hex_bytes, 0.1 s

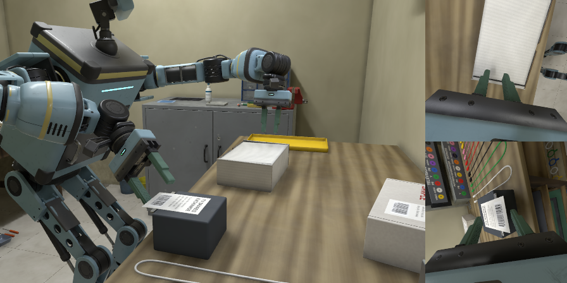R -109 260 648, 58 59 -56, -61 77 18, 62. L 182 224 1080, -10 97 -23, -92 0 38, 28. Base. Camera 353, 0 24 97, 100 0 0

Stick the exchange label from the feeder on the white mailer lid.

803801804800800800A0E800800800800800800BE4800800800
